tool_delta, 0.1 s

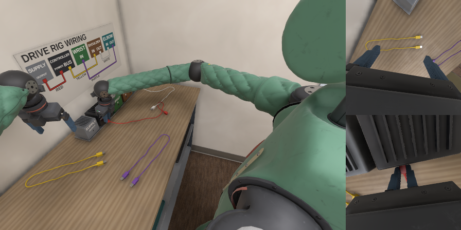R -381 615 708, -19 98 6, 29 0 96, 15. L -439 432 439, -2 98 17, 100 0 9, 110. Base. Camera 1485, 0 64 77, 100 0 0

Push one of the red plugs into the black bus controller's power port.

R506500503500501500485 L500500501 B500500500
